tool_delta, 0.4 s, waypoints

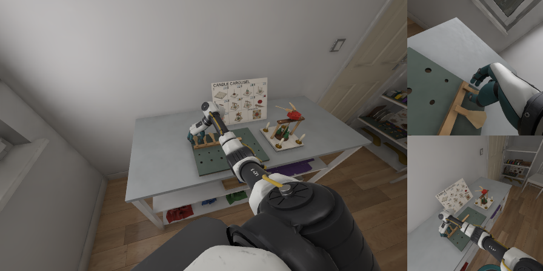R -33 621 549, -5 100 -1, -97 -5 -24, 23, tips 15 28 124, 24 66 125, 6 66 125, -10 40 66, -22 39 60. Base. Head -36 45. Camera 683, 1 72 69, 100 -1 0

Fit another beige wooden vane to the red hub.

R501499512t500500500i500500500m500500500r500500500l500500500 B500500500
